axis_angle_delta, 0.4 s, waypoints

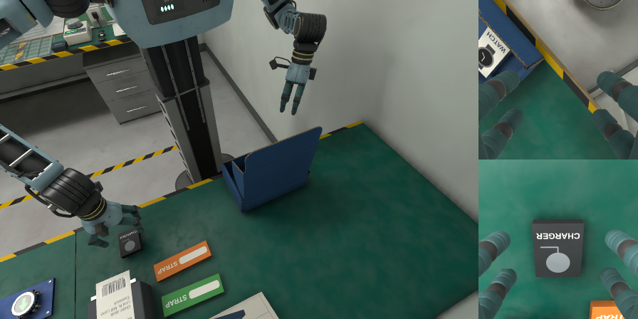R 341 -404 61, 0 0 -100, 15 99 0, 75, tips 19 -46 131, 19 46 131, -19 46 131, -19 -46 131. L 309 215 168, 11 -24 -96, -57 78 -26, 61, tips 19 39 131, 19 -39 131, -19 -39 131, -19 39 131. Base. Camera 724 -239 659, -53 31 -79, 56 83 -5

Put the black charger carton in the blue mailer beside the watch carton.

right position: 1.2 -0.2 -4.3; rotation: -0.56 -0.82 0.09 0.4; gripper: 7.6; thumb: 0.0 0.0 0.0; index: 0.0 0.0 0.0; middle: 0.0 0.0 0.0; ring: 0.0 0.0 0.0
left position: 0.0 0.0 0.0; thumb: 0.0 0.0 0.0; index: 0.0 0.0 0.0; middle: 0.0 0.0 0.0; ring: 0.0 0.0 0.0
base: 0.0 0.0 0.0
